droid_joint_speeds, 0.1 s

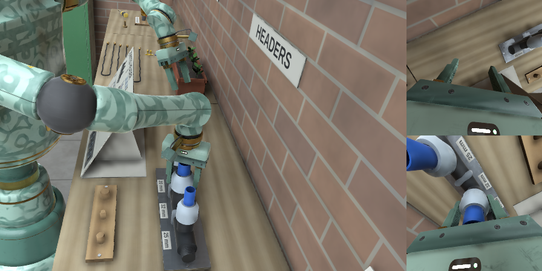R joints 86 7 -104 66 -118 87 127, 518 -30 102, 0 -2 -100, -100 3 0, 58. L joints 108 81 -115 131 -131 69 20, 414 323 212, 41 -13 -90, -29 -96 0, 70. Torso joints 403. Base. Camera 630 -683 672, -10 84 -54, 97 19 12

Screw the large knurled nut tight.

[-0.13, 0.03, 0.22, -0.01, -0.23, 0.18, 1.93, 0.53, 0.00, 0.00, 0.00, 0.00, 0.00, 0.00, 0.00, 0.37, 0.000, 0.000, 0.000, 0.00]
